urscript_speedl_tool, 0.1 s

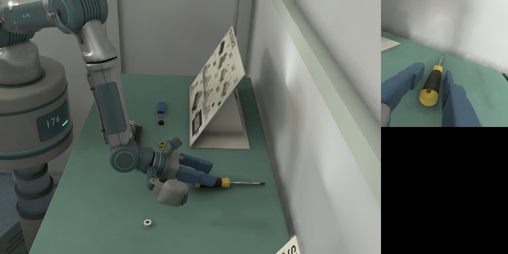R 76 742 912, 92 38 7, 8 1 -100, 44. Camera 1601, 1 53 85, 100 -3 0

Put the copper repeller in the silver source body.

speedl(in_tool([0.109, -0.107, -0.125, 0.39, -0.01, -0.22]), a=5)
rq_move(187)
